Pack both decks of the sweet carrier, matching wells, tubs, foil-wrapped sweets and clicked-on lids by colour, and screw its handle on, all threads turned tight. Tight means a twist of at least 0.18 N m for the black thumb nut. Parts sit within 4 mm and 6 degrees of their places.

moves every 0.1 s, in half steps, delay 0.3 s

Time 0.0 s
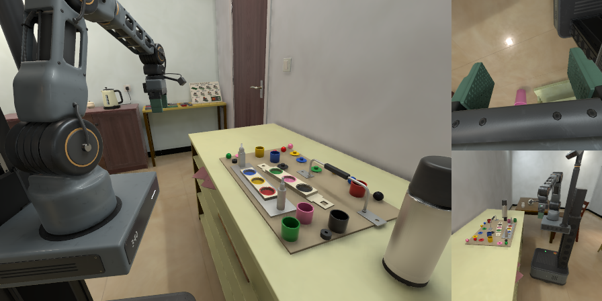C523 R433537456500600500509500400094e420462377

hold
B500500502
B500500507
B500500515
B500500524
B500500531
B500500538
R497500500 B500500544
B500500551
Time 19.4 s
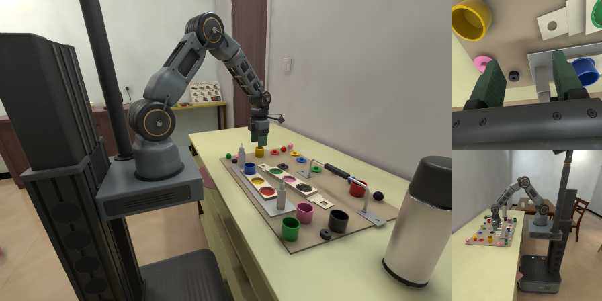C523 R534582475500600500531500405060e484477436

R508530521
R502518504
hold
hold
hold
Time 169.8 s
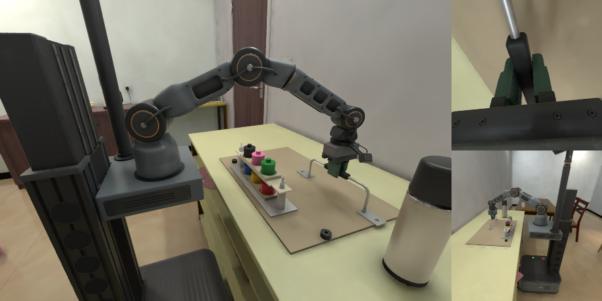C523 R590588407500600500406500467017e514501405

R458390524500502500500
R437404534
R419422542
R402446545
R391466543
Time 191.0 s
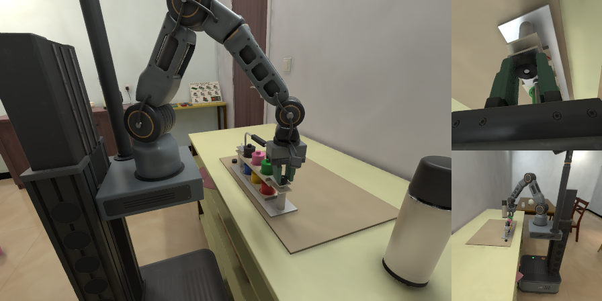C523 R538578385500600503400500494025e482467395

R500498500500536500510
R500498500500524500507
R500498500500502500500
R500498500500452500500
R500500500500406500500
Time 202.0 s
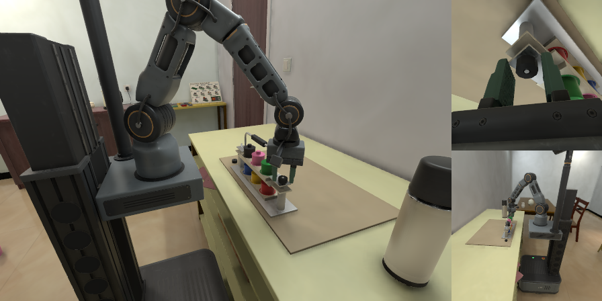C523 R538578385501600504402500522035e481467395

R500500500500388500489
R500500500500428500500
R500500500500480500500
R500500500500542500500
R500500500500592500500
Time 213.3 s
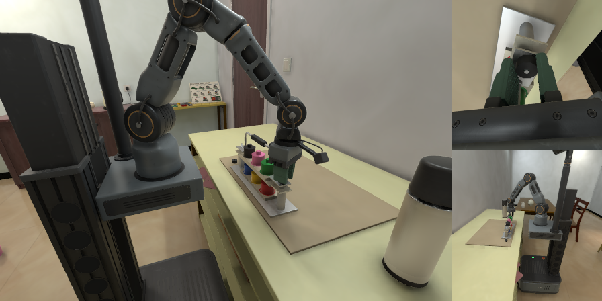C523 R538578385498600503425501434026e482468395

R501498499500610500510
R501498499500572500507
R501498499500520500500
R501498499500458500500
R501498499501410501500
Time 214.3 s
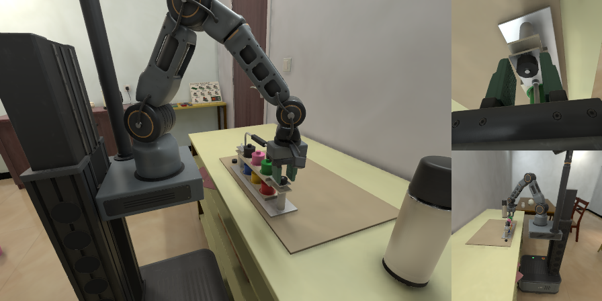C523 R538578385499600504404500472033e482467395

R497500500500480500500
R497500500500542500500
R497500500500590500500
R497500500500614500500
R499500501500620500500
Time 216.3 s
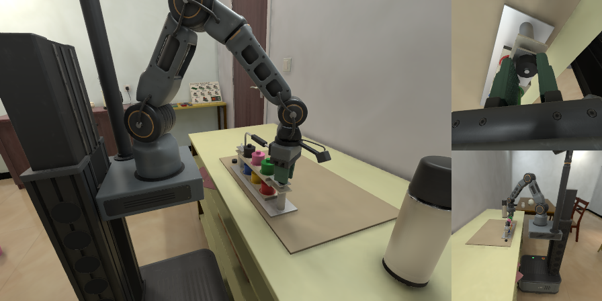C523 R538578385497600502439500420026e482468395

R500500500500620500500
R500500500500620500500
R500500500500500500510
R500500500500452500506
hold
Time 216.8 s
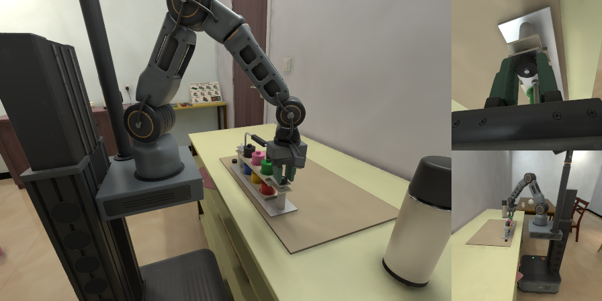C523 R538578385500600504400500493026e482467395

R500500500500500500500
hold
R500500500500500500485
hold
hold
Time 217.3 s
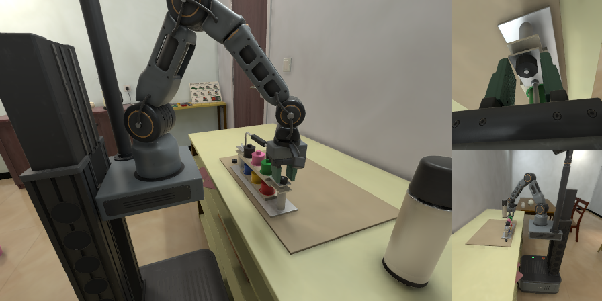C523 R538578385499600504402500482032e482467395

hold
R500500500500500500492
R500500500500508500500
R500500500500518500500
R500500500500524500500
R500500500500526500500
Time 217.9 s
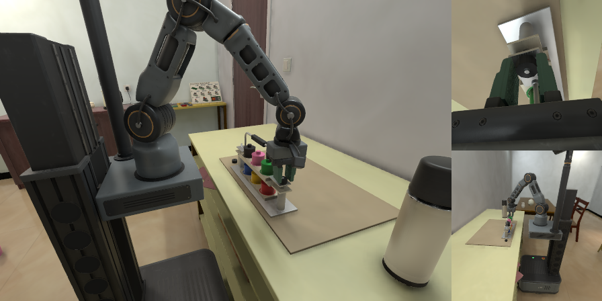C523 R538578385499600504402500482026e482467395

R501500501500522500500
hold
hold
R501500501500502500510
R501500501500502500508
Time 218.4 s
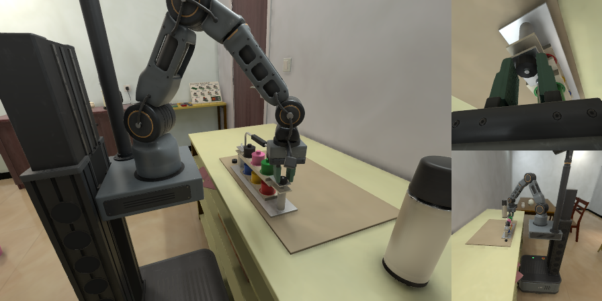C523 R538578385500600504400500500026e481467395

hold
R500500500
hold
R500488500
R500468500500498500505
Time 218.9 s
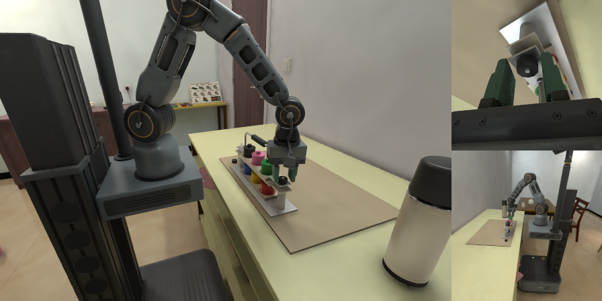C523 R538578385500600504400500501035e481467395

R497438509500482500500
R492412520500458500500
R486404541500438500500
R478414564500426500500
R473436579500422500500
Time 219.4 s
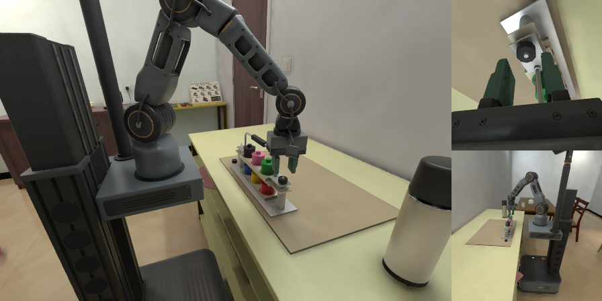C523 R538569386500600504400500493039e477465396

R470456584499420501500
R470474584500420503500
R471484583501418501500
R471490583501418501500
R471494580501420501500
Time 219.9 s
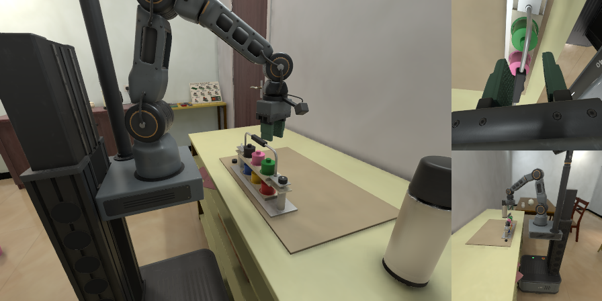C523 R532551404498600502427500432039e461459402

R473498579501420501500
R473502579500420500500
R473502579500420500500
R473502579501420501500
R474502577501420501500
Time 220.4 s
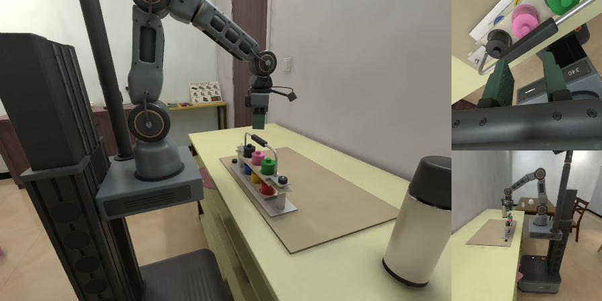C523 R524549425497600500492500400039e455457406

R473506579500420500500
R473512579500420500500
R473518579501420501500
R473530581501420501500
R471542583501420501500
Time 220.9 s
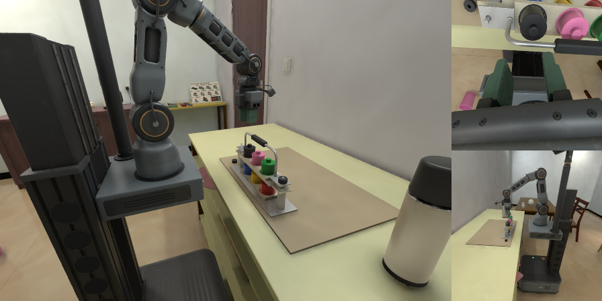C523 R517550446498600497561499421039e455458410

R473562579500422500500
R477582571500424500500
R479600560501434501500
R484614546501448501500
R490616529503470500500
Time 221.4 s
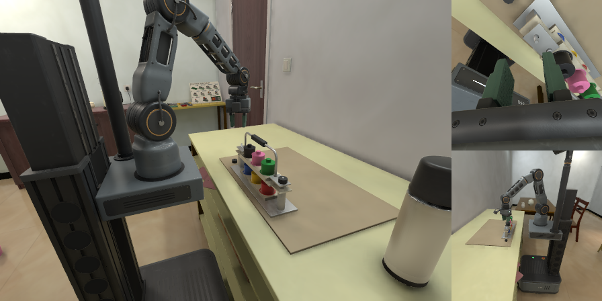C523 R510561466500600496598499481039e460460420

R493610516501488499500
R497588506
R499562501
R500536500
hold
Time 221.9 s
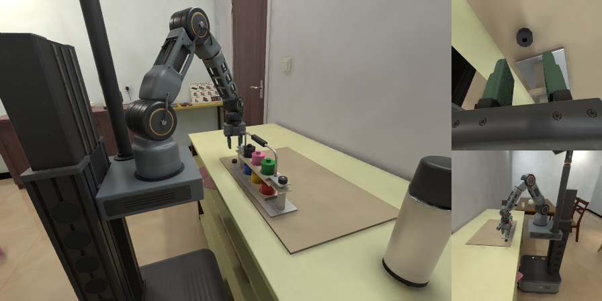C523 R506589476501600496599500514039e472471438

R501502499
hold
hold
hold
R499514499
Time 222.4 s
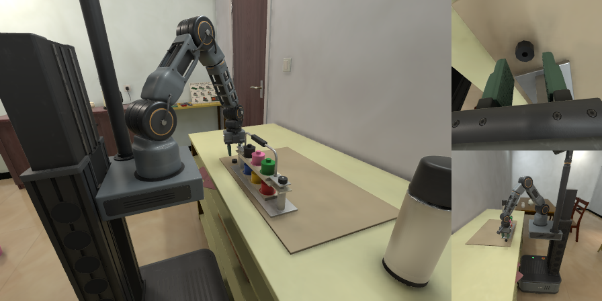C523 R506596476501600497599499514039e476476442

R497528497501500501500
R496534499
R497532497
R499524499
R500516500500500500481
R500510500
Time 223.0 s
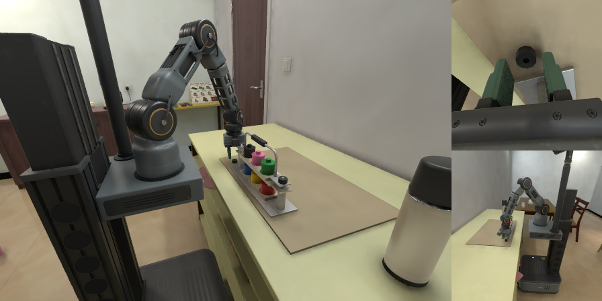C523 R506600475500600497599500513039e478478444

hold
hold
hold
R500500500
hold
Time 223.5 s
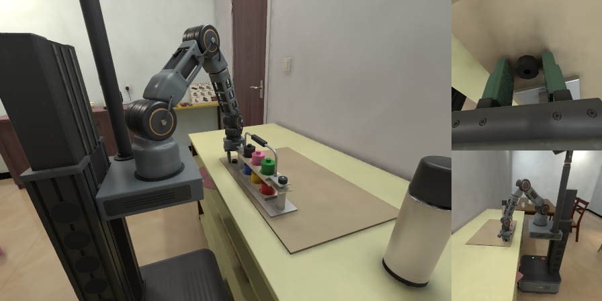C523 R506605475500600497599500514038e479481446

hold
hold
R500484500
R500464500
R501438499
R503418497499494501500
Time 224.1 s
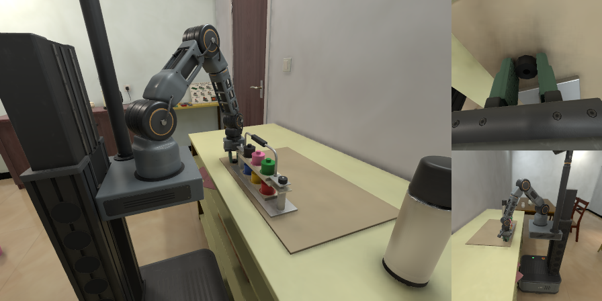C523 R506604475500600497599500514026e479481446

R504408496499472501500
R505408491500448500500
R509412484500434500500
R513420474500432500500
R521446460500436500500
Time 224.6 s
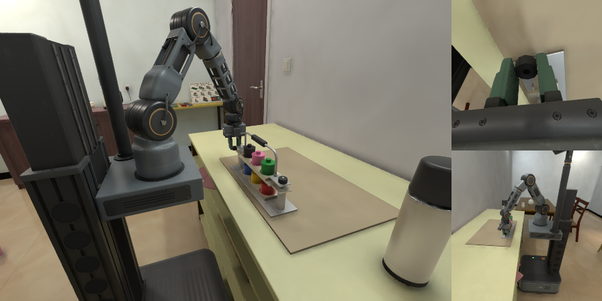C523 R506585475501600497596500527026e472471437

R527472448499442501500
R528494450499452501500
R523504458499462499500
R512516476499476499500
R505520491
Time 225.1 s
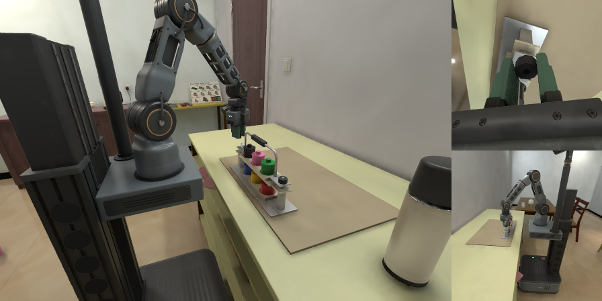C523 R511571465502600498567500574026e465463425

R501514499500496500500
hold
hold
R500500500
R500502500
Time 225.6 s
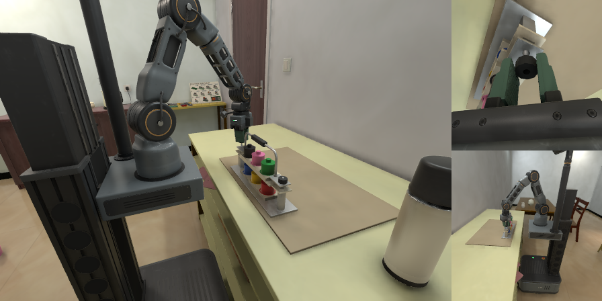C523 R514574461502600498555500584026e468463424

R500504500500502500500
R500506500
R500508500
R499508499
R499510499
R500512500
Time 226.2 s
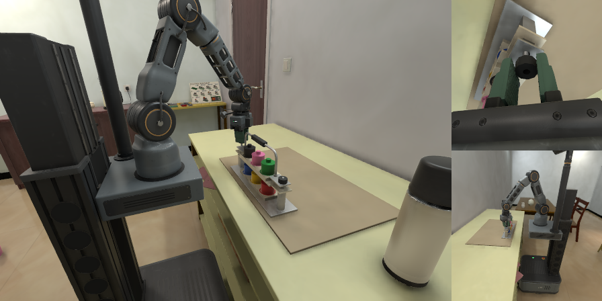C523 R514575461502600498555500583026e468464424

R500512500
R500512500
R500510500
R500508500
R500500500
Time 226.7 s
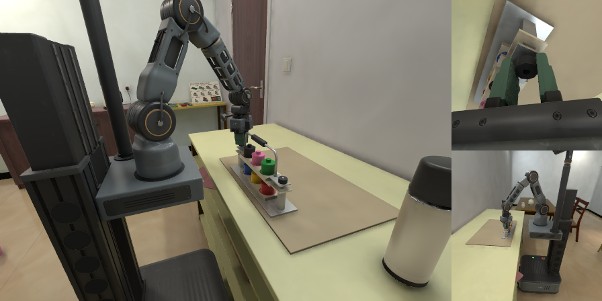C523 R514577461502600498555500583026e469465425

hold
hold
hold
hold
hold
R500500500500548500500
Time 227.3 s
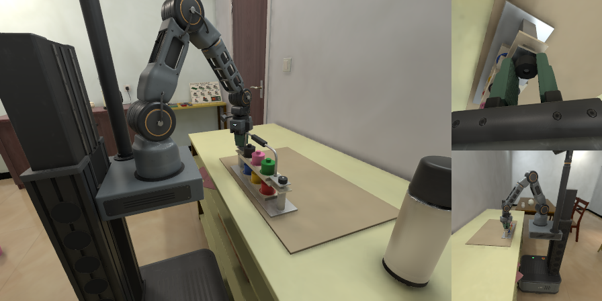C523 R514578460503600498555500583026e470465426

R500500500500598500500
R500500500500620500500
R500500500500622500500
R500500500500622500500
R499500501500614500510
R500500500501572499507
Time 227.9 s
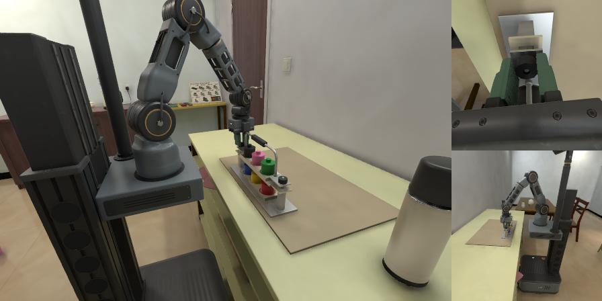C523 R513578460501600497595500531026e470465426

R500500500501520499500
R500500500500456500500
R500500500500408500500
R501500501500384500500
R501500501500380500500
